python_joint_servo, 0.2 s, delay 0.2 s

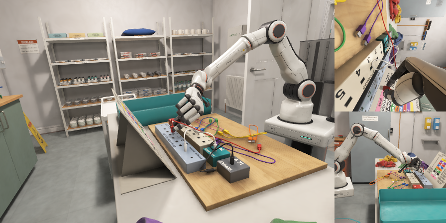R joints 26 27 98 74 53 166, 793 -166 110, 79 -22 -57, 30 95 6, 1, tips 22 50 177, 23 80 178, 9 64 89, -14 61 79, -31 59 72. Torso joints 390. Base. Camera 1209 407 388, -53 -80 -29, -82 57 -6
arm.servo_j([0.450, 0.477, 1.708, 1.293, 0.927, 2.895])
arm.gripper.move(0.001)
arm.move_thumb(0.022, 0.050, 0.177)
arm.move_index(0.023, 0.080, 0.178)
arm.move_middle(0.009, 0.064, 0.089)
arm.move_ring(-0.014, 0.061, 0.079)
arm.move_little(-0.031, 0.059, 0.072)
torso.move(0.390)
base.move(0.000, 0.000, 0.000)

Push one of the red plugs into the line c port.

arm.servo_j([0.455, 0.482, 1.706, 1.284, 0.939, 2.887])
arm.gripper.move(0.000)
arm.move_thumb(0.023, 0.059, 0.174)
arm.move_index(0.024, 0.072, 0.176)
arm.move_little(-0.030, 0.059, 0.072)
